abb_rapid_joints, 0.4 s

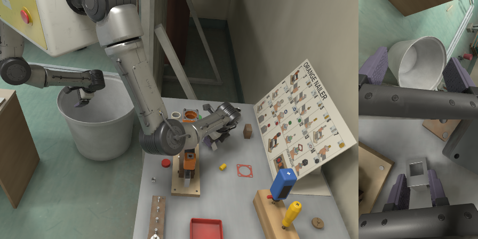R joints -7 33 -2 85 49 -77 93, 351 -417 35, 4 26 -97, 99 -13 0, 33. L joints -23 -4 -14 91 -44 -97 2, 161 236 -13, -25 65 -72, 38 75 54, 94. Torso joints 534. Base. Camera -399 -819 891, 59 45 -67, 66 -75 8
T_ROB_R: MoveAbsJ [-7.0,32.8,-1.5,85.1,48.6,-76.6,92.7], vmax, fine, tool0;
T_ROB_R: g_MoveTo 33.2;
T_ROB_L: MoveAbsJ [-23.2,-3.8,-13.5,90.8,-44.0,-96.6,1.6], vmax, fine, tool0;
T_ROB_L: g_MoveTo 94.0;
Set_torso [533.7];
Set_base [0.0,0.0,0.0];

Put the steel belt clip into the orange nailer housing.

T_ROB_R: MoveAbsJ [-14.5,35.4,7.0,95.5,56.0,-80.4,96.8], vmax, fine, tool0;
T_ROB_R: g_MoveTo 0.0;
